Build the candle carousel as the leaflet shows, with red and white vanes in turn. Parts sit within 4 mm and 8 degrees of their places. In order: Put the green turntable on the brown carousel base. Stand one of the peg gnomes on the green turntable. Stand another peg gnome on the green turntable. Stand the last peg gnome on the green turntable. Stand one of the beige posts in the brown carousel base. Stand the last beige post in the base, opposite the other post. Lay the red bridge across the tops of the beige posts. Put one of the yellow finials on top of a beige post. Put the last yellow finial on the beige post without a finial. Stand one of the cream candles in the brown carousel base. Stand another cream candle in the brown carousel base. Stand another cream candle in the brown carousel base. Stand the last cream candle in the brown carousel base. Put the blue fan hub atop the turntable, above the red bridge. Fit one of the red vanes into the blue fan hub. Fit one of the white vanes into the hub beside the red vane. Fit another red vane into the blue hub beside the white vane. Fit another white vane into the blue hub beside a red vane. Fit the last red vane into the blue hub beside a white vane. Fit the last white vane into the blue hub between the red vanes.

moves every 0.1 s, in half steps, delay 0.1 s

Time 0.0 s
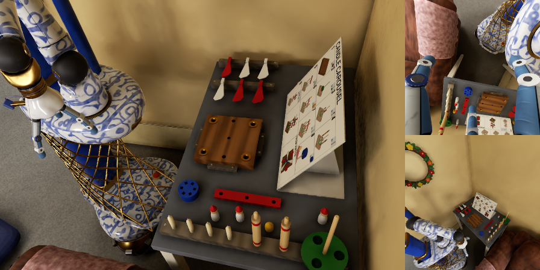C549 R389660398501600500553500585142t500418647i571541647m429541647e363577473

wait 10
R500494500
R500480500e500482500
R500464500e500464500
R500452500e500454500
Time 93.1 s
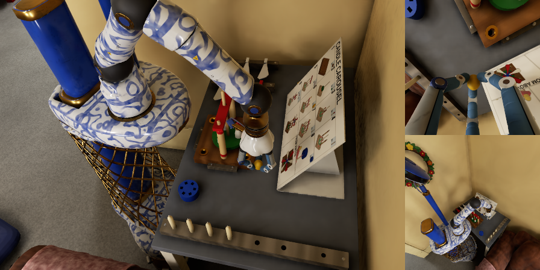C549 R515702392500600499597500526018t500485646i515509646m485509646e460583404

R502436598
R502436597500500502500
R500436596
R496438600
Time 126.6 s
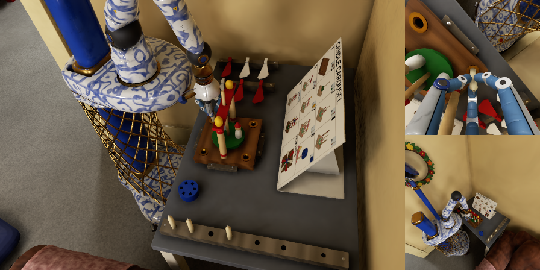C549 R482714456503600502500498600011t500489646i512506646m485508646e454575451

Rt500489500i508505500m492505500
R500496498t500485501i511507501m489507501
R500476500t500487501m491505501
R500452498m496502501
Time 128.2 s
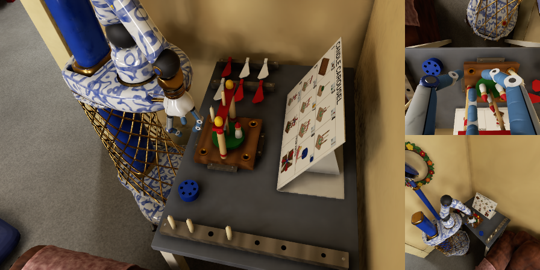C549 R463697423503600500575498566040t500472647i524514647m476514647e426567452

R511494421500562502500
R531488424498562502500
R540486425498564502500
R538486425500564502500
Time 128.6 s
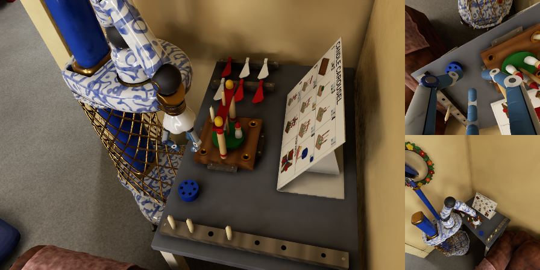C549 R466696406502600499597499525040t500472647i524514647m476514647e428570445

R529490420500564502500
R515494417498564500500
R505498414498564500500
R497500413498562500500
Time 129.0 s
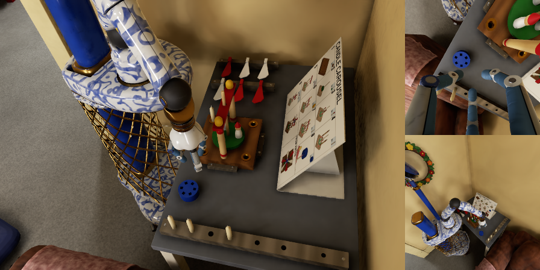C549 R471694389501600500598499478040t500472647i524514647m476514647e434576438

R491504413500564500500
R487506415500564500500e508540456
R483510414498564500500
R483512414498562500500
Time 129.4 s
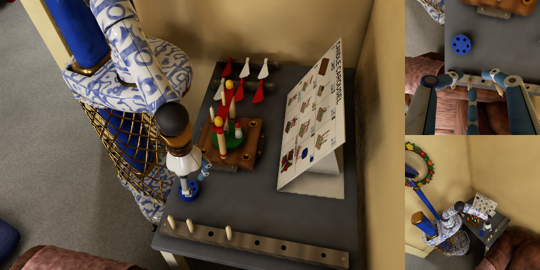C549 R469695371500600501578500437040t500472647i524514647m476514647e437583430

R483520418498552500500
R484528428498540500500
R488536453498522500500
R494536477498508500500
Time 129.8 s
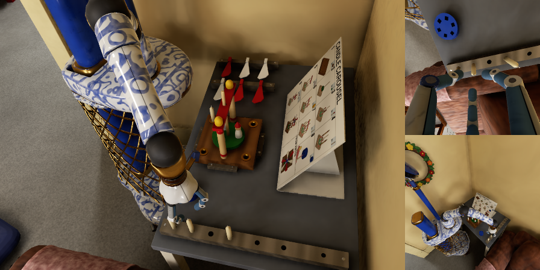C549 R466699355500600501551500414040t500472647i524514647m476514647e439594420

R499524494
hold
hold
R500498502500500500500
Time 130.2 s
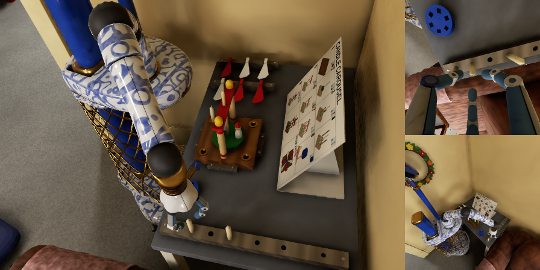C549 R465704353500600500550500413040t500472647i524514647m476514647e439599418

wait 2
R500500500
hold
R500504500t500503500i498499500m503498500
R500520500t500505500i496497500m504497500
R500540500t500505500m504497500
